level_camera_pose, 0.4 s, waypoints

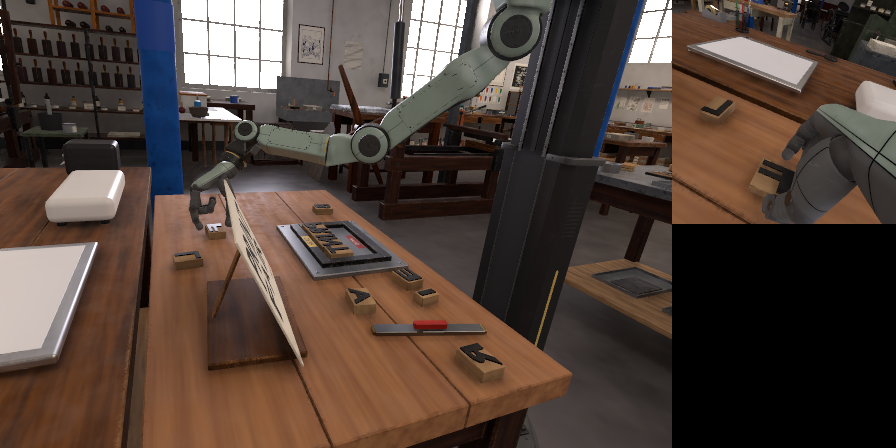R -294 368 978, 18 93 -31, -90 2 -44, 34, tips 19 19 149, 20 93 150, 8 52 90, -13 49 80. Base. Camera 403, 3 34 94, 100 -8 0
R426592495518593469410502456034t500500500i500500500m500500500r500500500 B500500500

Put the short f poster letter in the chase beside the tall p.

R427594494518593469410502456024t500506500i500491500
